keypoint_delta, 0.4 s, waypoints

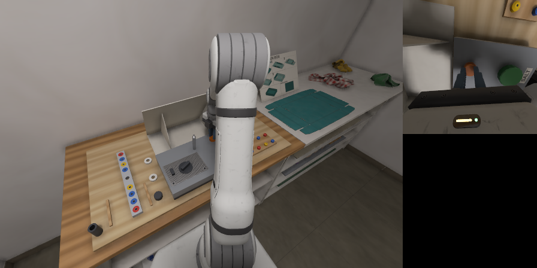R 58 566 587, 0 100 0, 67 0 -75, 18. Base. Camera 660, 0 69 73, 100 0 0

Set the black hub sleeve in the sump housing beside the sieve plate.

R500485499
